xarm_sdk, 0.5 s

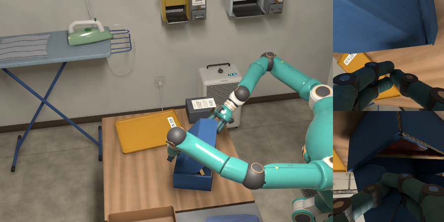R 595 -49 930, 61 54 -58, -65 76 2, 0, tips 0 -7 145, 12 0 143, -12 7 147. L 700 143 976, 14 -53 -84, 39 81 -45, 0, tips 0 10 144, 12 -1 145, -12 -1 145. Base. Camera 449 1422 2197, 17 -77 -61, -98 -18 -4
right.set_servo_cartesian([594.8, -48.5, 930.3, 178.2, 54.8, -140.6])
right.set_gripper_position(0)
right.move_thumb(0.0, -6.7, 144.6)
right.move_index(11.5, 0.2, 143.1)
right.move_middle(-11.5, 7.2, 146.6)
left.set_servo_cartesian([699.9, 142.7, 975.7, -151.7, 18.3, 164.0])
left.set_gripper_position(0)
left.move_thumb(0.0, 10.3, 144.0)
left.move_index(11.5, -1.2, 145.2)
left.move_middle(-11.5, -1.2, 145.0)
base.move(0.0, 0.0, 0.0)

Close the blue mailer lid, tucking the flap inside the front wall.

right.set_servo_cartesian([595.2, -47.8, 929.8, 178.1, 54.9, -140.5])
right.move_thumb(0.0, 2.6, 139.7)
right.move_index(11.5, -1.6, 142.7)
right.move_middle(-11.5, -3.3, 141.9)
left.set_servo_cartesian([682.4, 114.9, 953.1, -151.8, 18.2, 163.1])
left.move_thumb(0.0, 11.0, 144.4)
left.move_index(11.5, -1.6, 145.9)
left.move_middle(-11.5, -1.6, 145.7)
base.move(0.2, 0.2, 0.0)
